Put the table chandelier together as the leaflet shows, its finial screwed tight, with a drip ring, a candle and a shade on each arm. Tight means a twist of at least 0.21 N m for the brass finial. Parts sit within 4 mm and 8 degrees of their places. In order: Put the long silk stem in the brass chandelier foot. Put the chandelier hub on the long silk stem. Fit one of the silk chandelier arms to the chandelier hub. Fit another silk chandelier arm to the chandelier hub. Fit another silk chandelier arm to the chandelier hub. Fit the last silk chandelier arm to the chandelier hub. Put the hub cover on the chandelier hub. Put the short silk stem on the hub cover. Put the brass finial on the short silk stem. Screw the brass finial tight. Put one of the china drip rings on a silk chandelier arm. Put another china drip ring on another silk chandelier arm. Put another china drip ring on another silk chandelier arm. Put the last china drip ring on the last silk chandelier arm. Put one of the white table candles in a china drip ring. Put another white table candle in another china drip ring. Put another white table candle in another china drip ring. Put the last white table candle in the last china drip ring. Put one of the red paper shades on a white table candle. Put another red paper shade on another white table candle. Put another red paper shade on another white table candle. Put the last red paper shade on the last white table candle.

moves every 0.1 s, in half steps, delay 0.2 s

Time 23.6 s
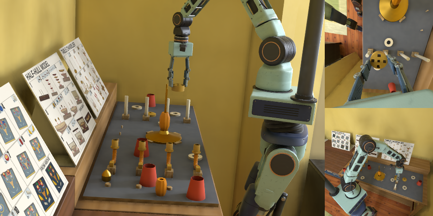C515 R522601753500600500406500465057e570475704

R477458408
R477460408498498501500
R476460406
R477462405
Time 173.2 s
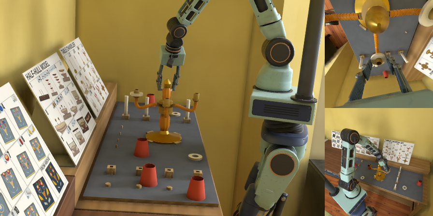C515 R510601727492591541402500481051e568471678

hold
hold
hold
hold
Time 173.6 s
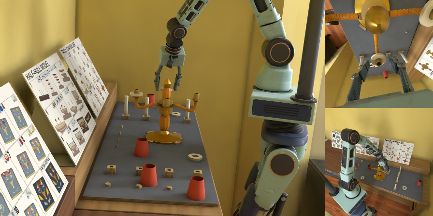C515 R510602727492591541402500481068e568471678

hold
R500490500
R501478502
R503470512
R507470529497498499508
R512478556492490498500
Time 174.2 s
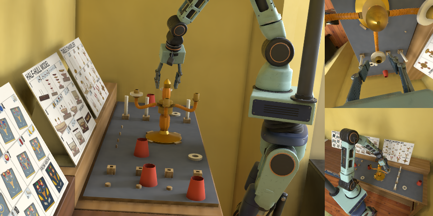C515 R510598728492591541402500481068e571469679

R516488577486482497500
R521500589482476495500
R522508590481474493500
R521516589481472493500
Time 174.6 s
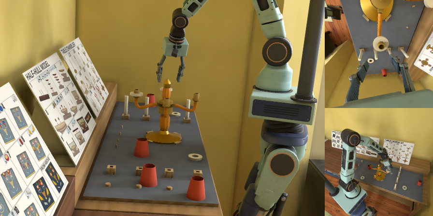C515 R513595743490594532405500469076e576468689

R520524587481470493500e508528597
R521532584480470491500
R522538583482470490500
R519548578482470490500
